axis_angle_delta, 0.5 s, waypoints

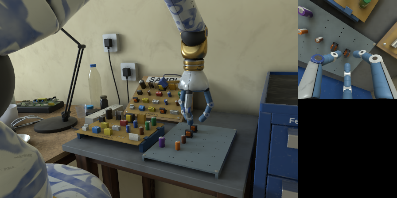R 620 -33 45, 0 1 -100, 100 1 0, 34, tips 0 -25 147, 21 12 147, -22 13 147. Base. Camera -13 -245 277, 84 49 -24, 49 -87 -5

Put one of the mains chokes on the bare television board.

position: 0.0 -0.1 -0.7; rotation: -0.66 -0.74 0.08 0.3; gripper: 3.4; thumb: 0.0 0.0 0.0; index: 0.0 0.0 0.0; middle: 0.0 0.0 0.0
base: 0.0 0.0 0.0
